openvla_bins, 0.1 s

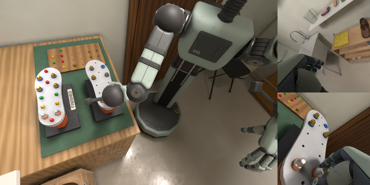R -114 18 618, -15 52 84, 0 -85 53, 14, tips 13 20 105, 12 59 105, 6 36 62, -8 34 55. L 293 148 386, -15 51 84, 38 -76 53, 81, tips 13 10 103, 18 -89 104, 3 -89 105, -11 -90 102. Base. Camera 737, 15 -52 -84

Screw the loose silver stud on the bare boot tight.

128 128 128 135 105 92 47 128 128 128 128 128 128 128 128 128 128 128 128 128 128 128 128 128 128 255 128 128 128 128 128 128 128 128 128 128 128 128 128 128 128
